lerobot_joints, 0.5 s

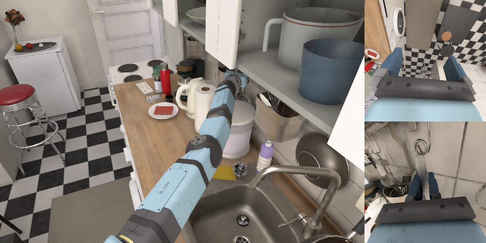R joints 95 53 -114 20 -10 -22 -63, 732 -994 391, 58 -81 13, -81 -58 3, 17. L joints 152 2 -122 66 -25 99 -130, 511 -15 644, 0 0 -100, 0 100 0, 94. Torso joints 363. Camera -119 -410 846, 77 -25 -59, -34 -94 -4
{"right_j1.pos": 95.5, "right_j2.pos": 53.4, "right_j3.pos": -113.8, "right_j4.pos": 19.9, "right_j5.pos": -9.6, "right_j6.pos": -22.3, "right_j7.pos": -63.5, "right_grip.pos": 18, "left_j1.pos": 152.2, "left_j2.pos": 1.9, "left_j3.pos": -121.9, "left_j4.pos": 66.0, "left_j5.pos": -24.6, "left_j6.pos": 99.1, "left_j7.pos": -129.5, "left_grip.pos": 100, "t1.pos": 362.9}

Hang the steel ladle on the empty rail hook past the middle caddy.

{"right_j1.pos": 92.8, "right_j2.pos": 50.9, "right_j3.pos": -113.2, "right_j4.pos": 13.5, "right_j5.pos": -9.5, "right_j6.pos": -18.1, "right_j7.pos": -61.6, "right_grip.pos": 0, "left_j1.pos": 152.0, "left_j2.pos": 1.4, "left_j3.pos": -121.9, "left_j4.pos": 65.3, "left_j5.pos": -24.5, "left_j6.pos": 99.3, "left_j7.pos": -129.5, "left_grip.pos": 100, "t1.pos": 362.8}
